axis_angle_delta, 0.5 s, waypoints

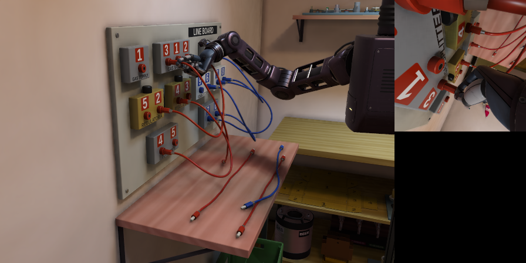R 595 -112 413, 61 75 25, 9 25 -97, 0, tips 10 35 103, 14 43 105, 6 38 53, -9 35 48, -18 35 43. Base. Camera 298 962 547, 21 -93 -30, -98 -22 0

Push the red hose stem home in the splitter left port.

position: -0.3 -0.6 -0.1; rotation: -0.22 -0.43 -0.88 0.2; gripper: 0.7; thumb: 0.2 -1.2 0.1; index: -0.1 1.4 0.0; middle: 0.0 -0.1 0.7; ring: 0.0 -0.2 0.6; little: 0.1 -0.2 0.6
base: 0.0 0.0 0.0
